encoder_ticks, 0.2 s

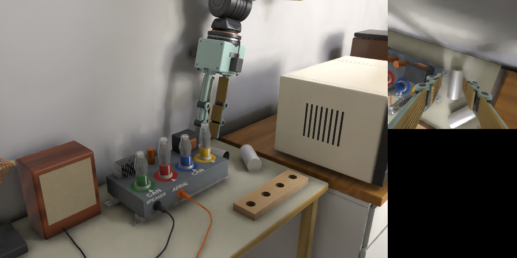R joints -9 59 75 20 46 -15, 965 235 87, -1 25 -97, 17 -95 -25, 56. Torso joints 145. Base. Camera 319 905 469, 67 -64 -38, -69 -72 -1
1944,2714,2902,2277,2576,1879,56,145,0,0,2048

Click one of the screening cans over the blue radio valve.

1943,2712,2911,2284,2558,1874,56,145,0,0,2048
